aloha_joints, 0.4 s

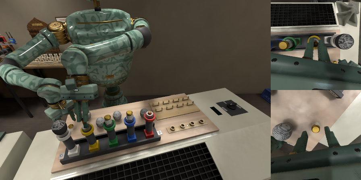R joints 67 49 -82 106 101 -100 42, 428 -234 50, -1 0 -100, 71 -71 0, 45. L joints 95 -8 -95 62 96 -85 83, 568 -110 197, 42 -11 -90, -25 -97 0, 13. Torso joints 408. Base. Camera 902 18 523, -80 17 -58, 23 97 -4
[1.657, -0.134, -1.663, 1.077, 1.674, -1.481, 1.456, 0.11, 1.170, 0.850, -1.425, 1.842, 1.759, -1.747, 0.741, 0.41, 0.408, 0.000, 0.000, 0.000]

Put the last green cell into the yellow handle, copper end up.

[1.638, -0.135, -1.672, 1.075, 1.653, -1.463, 1.454, 0.00, 1.170, 0.850, -1.425, 1.841, 1.759, -1.747, 0.741, 0.41, 0.408, 0.000, 0.000, 0.000]
